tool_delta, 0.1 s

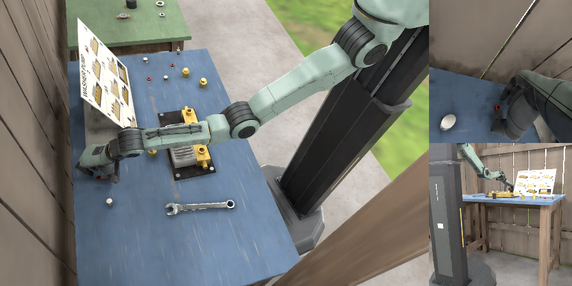R -295 954 538, -5 100 1, -97 -5 23, 14, tips 22 33 129, 23 80 131, 8 53 89, -13 48 80. Base. Camera 1817, 9 80 60, 99 -11 0

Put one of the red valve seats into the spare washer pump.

R500500514500500500499t500500500i500500500m500500500r500500500 B500500500
